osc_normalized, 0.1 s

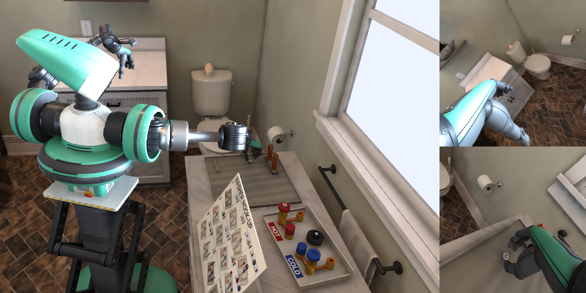R 541 -516 846, 0 -1 -100, 74 -67 1, 29, tips 15 25 124, 24 69 125, 7 69 125, -10 41 66, -21 39 59. L 489 83 1237, 0 0 -100, -100 0 0, 96, tips 15 12 123, 21 -106 124, 4 -106 125, -13 -107 122, -28 -104 102. Base. Camera -918 -646 1884, 81 16 -56, 22 -97 4

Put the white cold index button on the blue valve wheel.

[0.000, 0.000, -0.032, 0.000, 0.000, 0.000, 0.49, 0.000, 0.009, 0.000, 0.000, 0.000, 0.000, 0.000, 0.000, 0.000, 0.000, 0.000, 0.000, 0.000, 0.000, 0.000, 0.000, 0.000, 0.000, 0.000, 0.000, 0.000, -1.00, 0.000, 0.000, 0.000, 0.000, 0.000, 0.000, 0.000, 0.000, 0.000, 0.000, 0.000, 0.000, 0.000, 0.000, 0.000, 0.000, 0.000, 0.000]
